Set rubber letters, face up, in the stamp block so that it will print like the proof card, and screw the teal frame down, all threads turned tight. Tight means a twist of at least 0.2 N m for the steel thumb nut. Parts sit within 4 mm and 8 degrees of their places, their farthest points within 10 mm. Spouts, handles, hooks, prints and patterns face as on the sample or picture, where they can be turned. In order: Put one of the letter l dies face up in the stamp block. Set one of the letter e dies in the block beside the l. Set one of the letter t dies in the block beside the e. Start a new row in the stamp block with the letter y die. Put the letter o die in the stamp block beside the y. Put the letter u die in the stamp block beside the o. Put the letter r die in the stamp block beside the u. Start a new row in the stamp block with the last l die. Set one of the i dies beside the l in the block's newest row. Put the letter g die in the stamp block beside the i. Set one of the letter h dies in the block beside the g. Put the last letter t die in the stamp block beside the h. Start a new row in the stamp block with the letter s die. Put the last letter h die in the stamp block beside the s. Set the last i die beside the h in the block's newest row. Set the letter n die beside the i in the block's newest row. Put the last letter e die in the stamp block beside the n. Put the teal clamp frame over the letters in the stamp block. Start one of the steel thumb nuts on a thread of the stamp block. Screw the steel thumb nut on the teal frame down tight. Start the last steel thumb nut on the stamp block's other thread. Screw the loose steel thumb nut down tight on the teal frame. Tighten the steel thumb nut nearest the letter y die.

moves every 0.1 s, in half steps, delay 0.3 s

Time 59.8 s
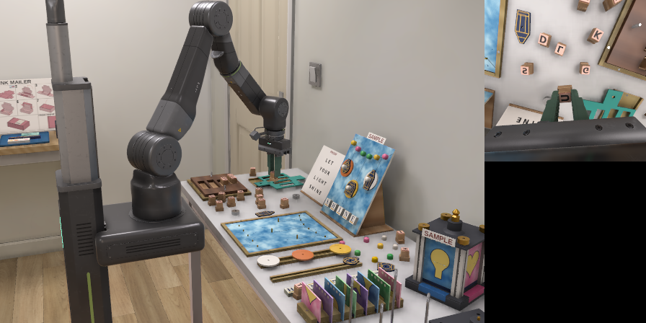C515 R521636696500600500422500563019e473504666

R395498570501426502500
R399500570501428502500
R405504565503432501500
R424510552503446501500
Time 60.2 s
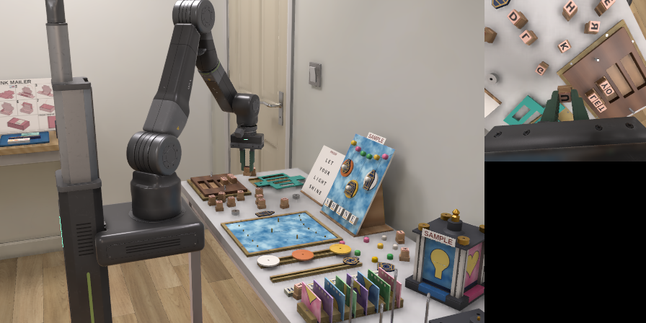C515 R498636712500600500401500510019e460502672

R446516536500462500500
R474516519500480500500
R492514506
hold
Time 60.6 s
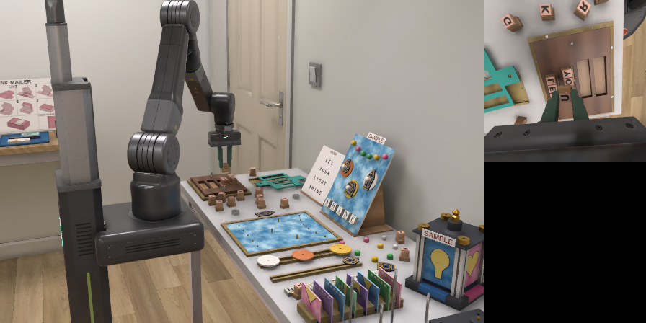C515 R480638724500600500406500467019e452504678

R499502498
hold
hold
hold
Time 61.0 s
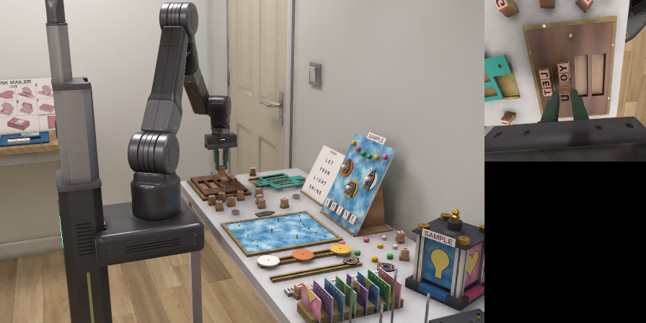C515 R480640724500600500406500466019e451505680

hold
R503498496
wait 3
R502504499
R502510499
